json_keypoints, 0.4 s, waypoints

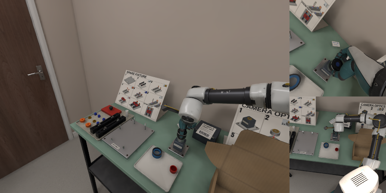R 433 -479 976, 0 0 -100, 57 -82 0, 38, tips 15 20 124, 25 73 126, 6 73 125, -10 40 61, -21 40 55. Base. Camera 112 -53 1419, 76 -46 -45, -50 -86 4
{"arm": {"points": [433.0, -479.3, 1095.9, 416.6, -455.5, 975.9, 449.6, -503.3, 975.9], "thumb": [14.9, 19.6, 124.1], "index": [24.7, 72.7, 125.5], "middle": [5.8, 72.6, 125.1], "ring": [-9.7, 40.0, 61.0], "little": [-21.2, 40.0, 55.4]}, "base": [0.0, 0.0, 0.000]}

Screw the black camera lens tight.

{"arm": {"points": [432.6, -480.1, 1096.1, 426.9, -459.1, 976.1, 438.6, -500.6, 976.0], "thumb": [17.4, 44.8, 117.3], "index": [22.8, 57.7, 121.8], "middle": [5.4, 60.1, 120.9], "ring": [-9.7, 40.6, 57.6], "little": [-21.3, 41.3, 52.3]}, "base": [-0.1, 0.1, 0.000]}
